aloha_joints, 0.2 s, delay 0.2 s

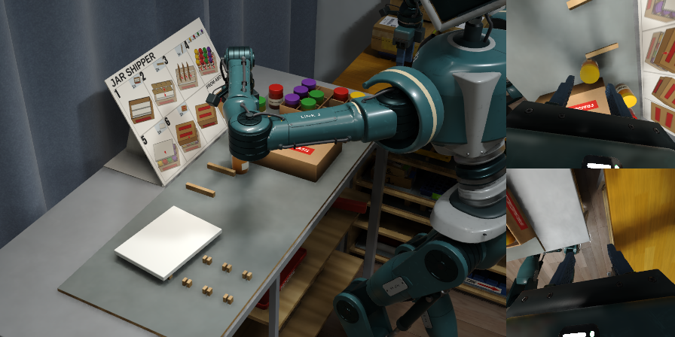R joints 120 66 -121 120 -81 81 35, 383 -290 125, 0 0 -100, 26 -96 0, 60. L joints 86 63 -83 106 90 -93 -62, 441 305 116, 0 -1 -100, 97 -26 1, 59. Torso joints 358. Base. Camera -711 1377 1120, 59 -57 -58, -70 -72 0
[1.508, 1.101, -1.457, 1.853, 1.565, -1.624, -1.082, 0.53, 2.097, 1.152, -2.115, 2.097, -1.421, 1.421, 0.608, 0.55, 0.358, 0.000, 0.000, 0.000]

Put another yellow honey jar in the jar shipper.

[1.506, 1.111, -1.456, 1.849, 1.555, -1.627, -1.085, 0.53, 2.097, 1.152, -2.115, 2.097, -1.421, 1.421, 0.608, 0.55, 0.358, 0.000, 0.000, 0.000]
